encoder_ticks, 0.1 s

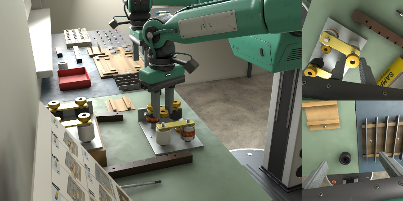R joints 92 40 -87 117 93 -92 77, 497 -134 121, 0 0 -100, 0 -100 0, 110. L joints 113 45 -117 105 102 -76 160, 574 236 109, 1 0 -100, 97 25 1, 29. Torso joints 487. Base. Camera 879 964 504, -32 -85 -42, -93 37 -3
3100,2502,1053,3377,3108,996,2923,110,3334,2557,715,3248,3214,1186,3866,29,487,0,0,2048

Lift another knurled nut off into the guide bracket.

3100,2502,1053,3376,3108,996,2923,110,3336,2524,731,3247,3232,1178,3762,19,487,0,0,2048
